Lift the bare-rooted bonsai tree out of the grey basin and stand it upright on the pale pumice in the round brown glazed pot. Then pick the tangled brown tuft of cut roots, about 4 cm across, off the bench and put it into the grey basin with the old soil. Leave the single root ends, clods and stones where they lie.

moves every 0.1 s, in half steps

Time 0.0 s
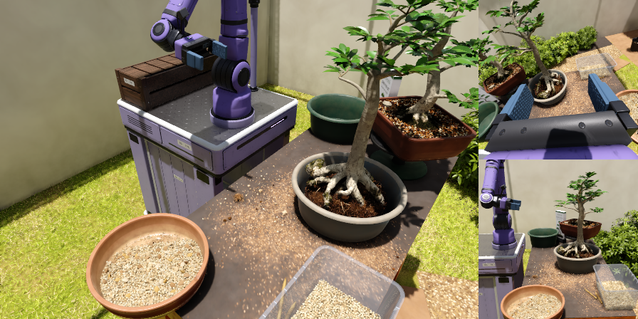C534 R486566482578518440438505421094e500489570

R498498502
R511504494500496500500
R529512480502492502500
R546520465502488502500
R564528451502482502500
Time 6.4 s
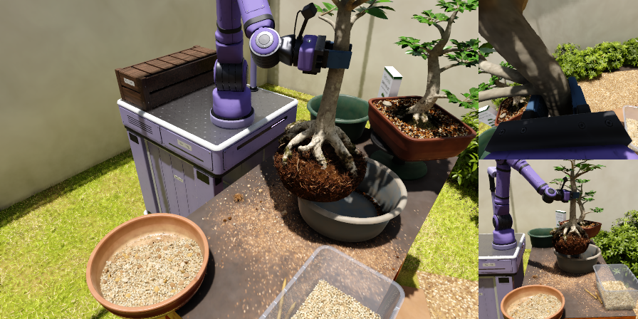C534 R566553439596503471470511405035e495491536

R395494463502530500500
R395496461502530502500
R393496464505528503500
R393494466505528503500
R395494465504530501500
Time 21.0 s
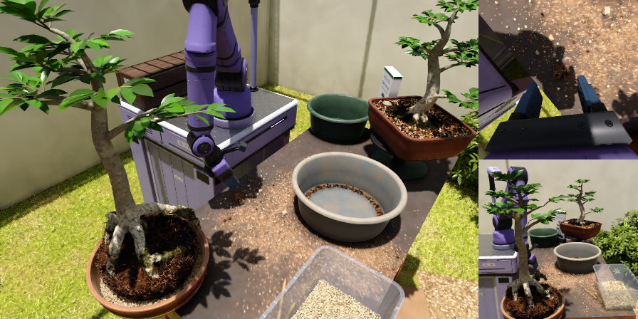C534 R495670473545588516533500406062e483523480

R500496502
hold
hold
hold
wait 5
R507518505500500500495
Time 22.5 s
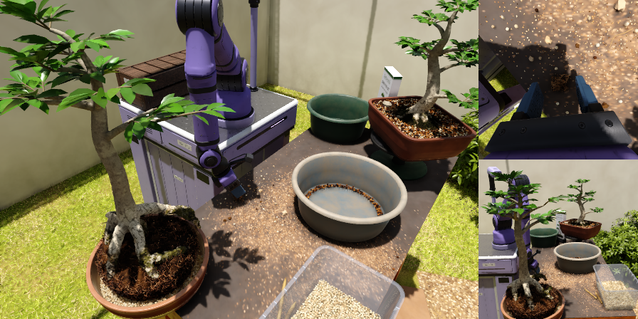C534 R501683475545588516533500406057e478534471

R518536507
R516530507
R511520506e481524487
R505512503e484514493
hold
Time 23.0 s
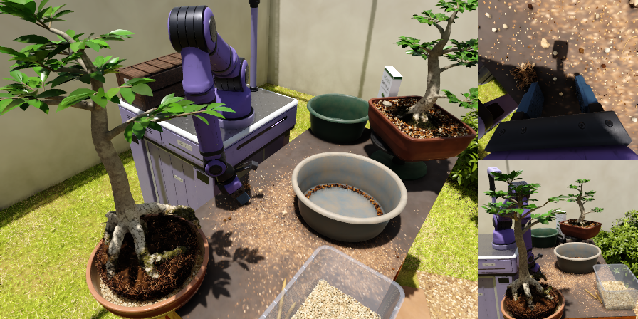C534 R505691476545588516533500406057e474543466

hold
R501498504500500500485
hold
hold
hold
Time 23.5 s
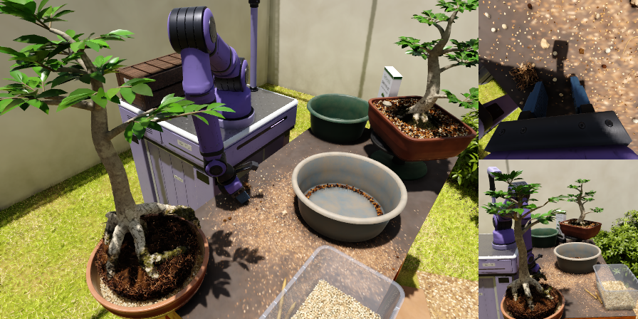C534 R505691476545588516533500406042e474543466

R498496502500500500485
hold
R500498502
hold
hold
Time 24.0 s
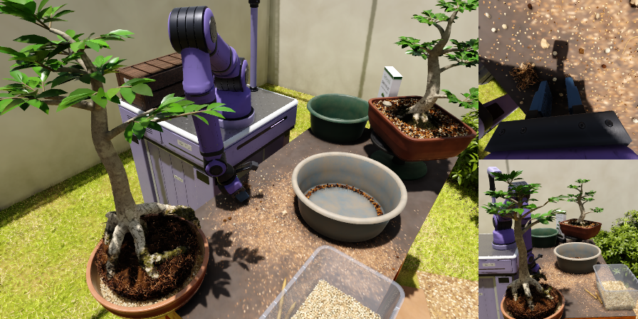C534 R505691476545588516533500406027e474543466

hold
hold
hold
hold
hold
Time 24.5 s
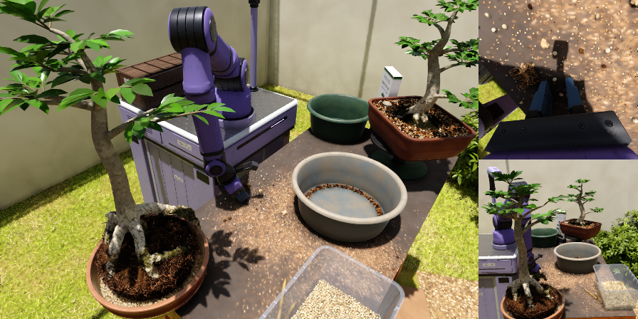C534 R505691476545588516533500406027e474543466

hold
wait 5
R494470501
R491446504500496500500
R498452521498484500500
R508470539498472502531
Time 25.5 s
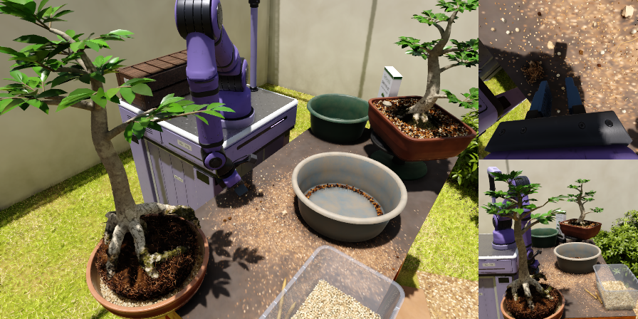C534 R504683477544588518538500408027e479534471

R513482548498466502500
R516490550500464502500
R513498548500466502500
R515506544498470502500
R513524534498480500500
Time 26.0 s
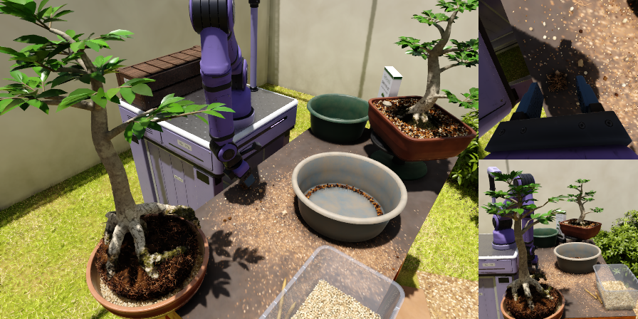C534 R508682490534589529565500424058e487533471

R512540520500490500500
R509540513
R505532507
R501516504
hold
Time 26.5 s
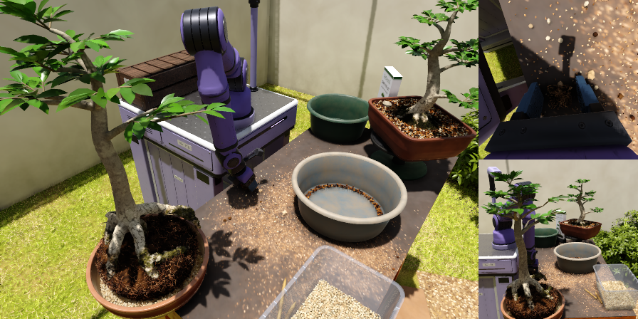C534 R510691492533589531568500427058e482543464

hold
R501498504
hold
hold
hold
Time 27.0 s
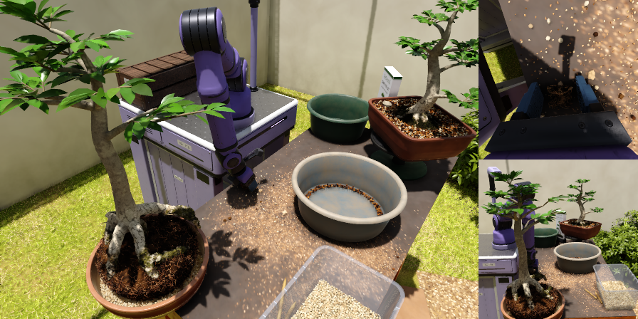C534 R510691493533589531568500427058e481543464

hold
hold
hold
hold
hold
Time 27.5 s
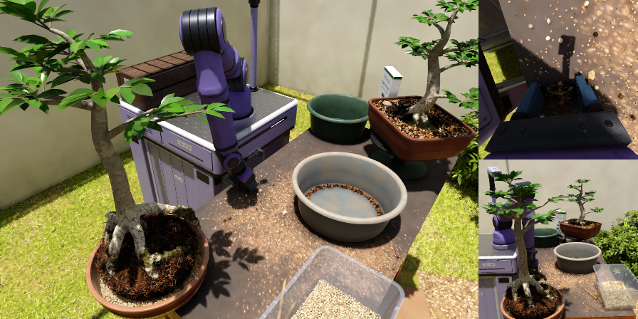C534 R510691493533589531568500427058e481543464

R498498502500500500497
R498498502500500500496
R500498502500500500497
hold
R500498502500500500497
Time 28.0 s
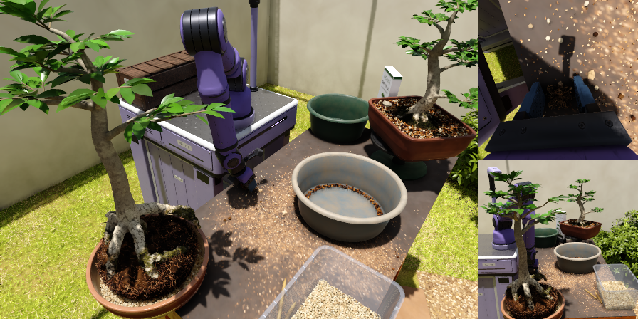C534 R510691493533589531568500427048e482543464

hold
R498498502500500500497
hold
R498498502498500500497
hold
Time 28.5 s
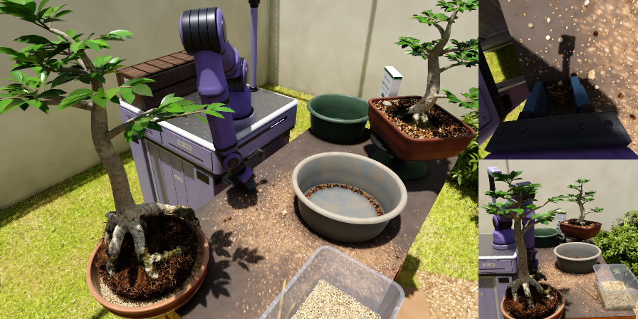C534 R510691492533589531568500427042e481543464

R500498502500500500497
hold
R500498502500500500497
hold
R501498504500500498497
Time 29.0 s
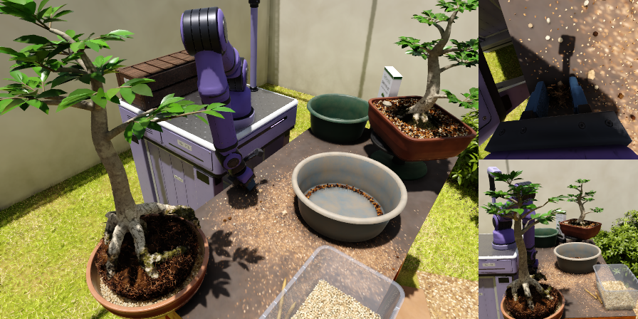C534 R510691492533589531568500427037e482543464

hold
R498498502
hold
hold
hold
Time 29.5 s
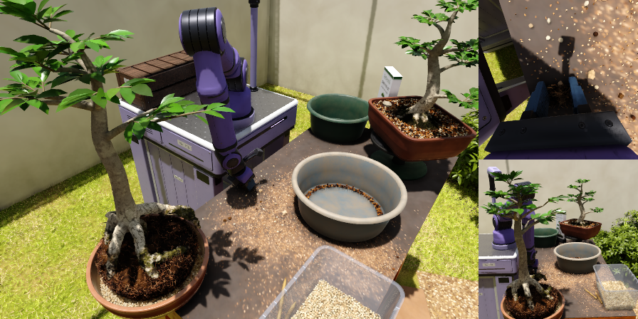C534 R510691492533589531568500427036e481543464

hold
R500498502
hold
hold
hold
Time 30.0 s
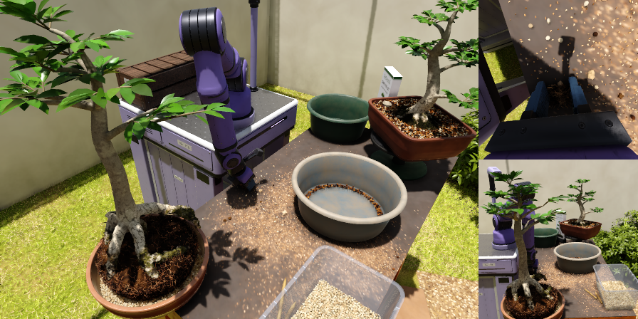C534 R510691492533589531568500427036e481543464

hold
hold
hold
hold
hold
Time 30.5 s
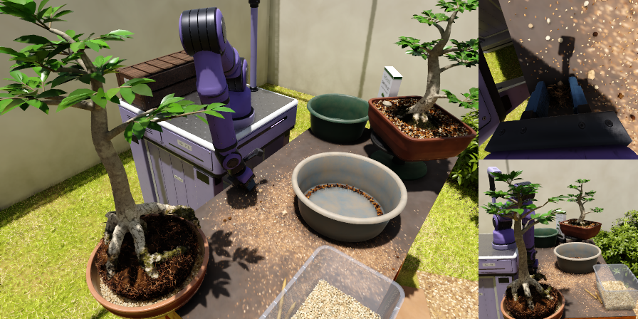C534 R510691492533589531568500427036e481543464

hold
hold
R502478502
R506454499500502500500
R519434494500504502500
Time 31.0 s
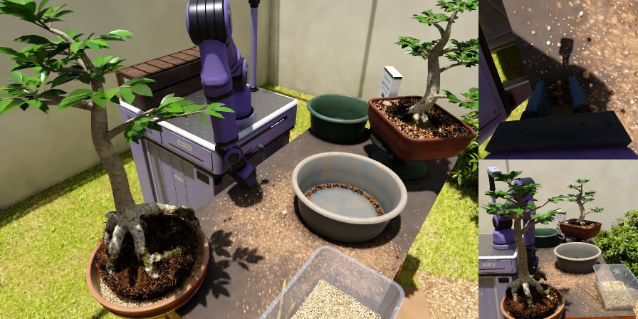C534 R511684492534589531567500426036e485538467

R533422490500506500500
R542410486500506500500
R548404483500508500500
R555406481500510500500
R561414478500512500500
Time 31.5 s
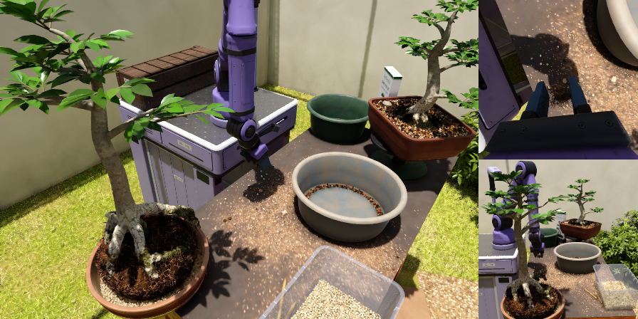C534 R524660487536589528562500421036e504514489

R574426471500516500500
R585440467500520500500
R593460464500524498500
R600476460500528498500
R600488458500530498500
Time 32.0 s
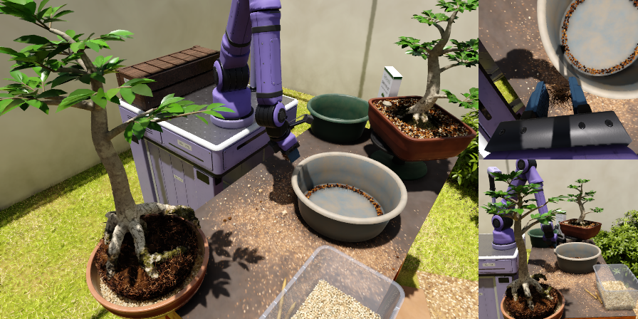C534 R550648477541589520542500409036e515506504

R600494460500530498500
R600496458500530500500
R602500458500530500500
R600514458500528498500
R594530461498526498500
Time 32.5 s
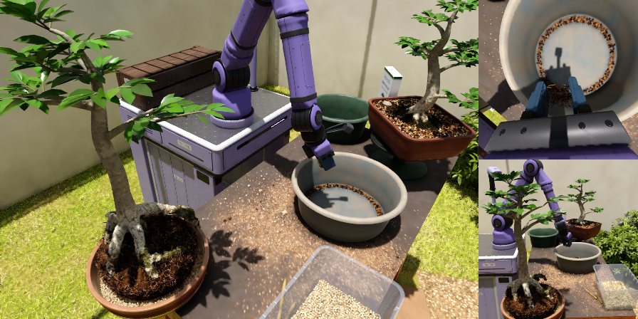C534 R578650466546588508517501401036e528511502

R579556466498522498500
R560580474498516498500
R539598482
R524602489
R513592493
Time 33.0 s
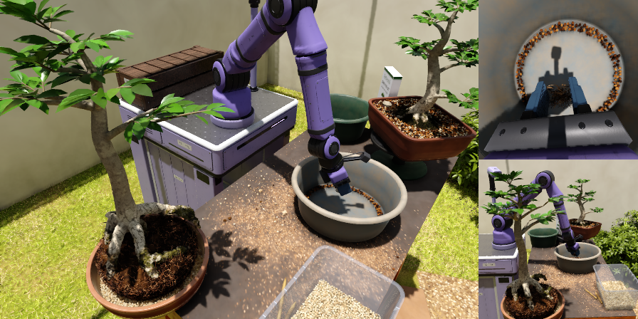C534 R591673461547588503507500400036e538529484

R509582494
R506558499
R502542500
R500530500
R498526500
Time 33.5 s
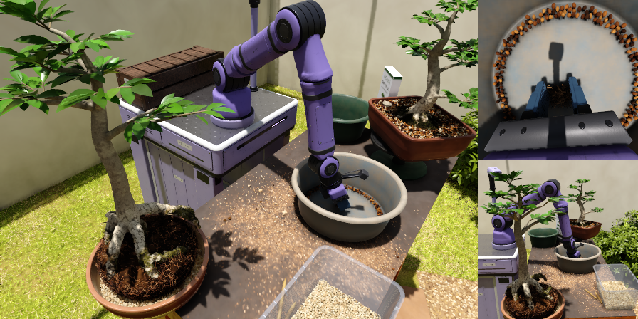C534 R593688460547588504507500400036e543543476

R498514500
hold
hold
R499496504500500500526
hold
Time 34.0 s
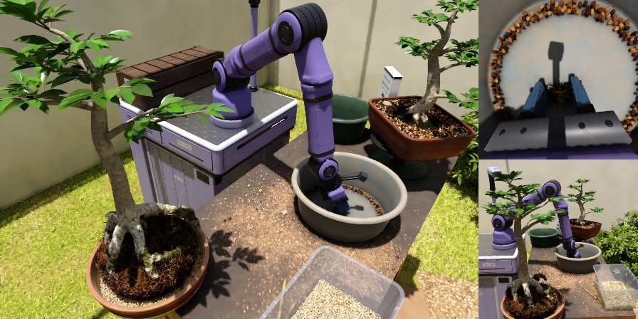C534 R592689460547588503507500400053e544544475

hold
hold
R498496502500500500517
R498478502
R497458505
